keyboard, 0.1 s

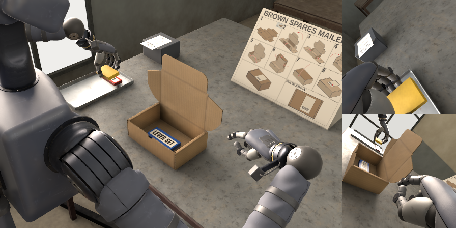R 206 717 751, -17 90 39, -38 -43 82, 0, tips 33 78 95, 29 110 122, 5 40 64, -10 37 59, -22 38 55. L -223 761 1250, 0 100 1, -78 1 -63, 45, tips 16 -15 124, 21 -75 125, 4 -74 125, -13 -72 121, -27 -71 109. Base. Camera 1565, 1 61 79, 100 -1 0

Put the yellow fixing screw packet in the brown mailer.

L> d9 r5 s17 x14
